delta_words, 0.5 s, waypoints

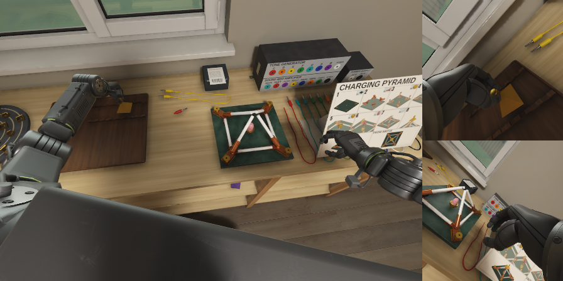R 356 501 266, -8 94 33, -20 -34 92, 20, tips 12 23 104, 20 56 105, 6 55 105, -8 34 56, -18 33 50. L -397 607 557, 0 100 1, 7 1 -100, 10, tips 12 -27 104, 21 -47 106, 5 -51 105, -8 -34 49, -18 -33 45. Base. Head 12 60. Camera 695, 0 87 50, 100 0 0

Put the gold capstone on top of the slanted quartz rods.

R right 0 tipaway 0 open 1t500499500i500501500m500500500r500500500l500500500 L right 131 up 48 near 28 cw 21 close 10t502484494i497509496m500509496r500498497l500499499
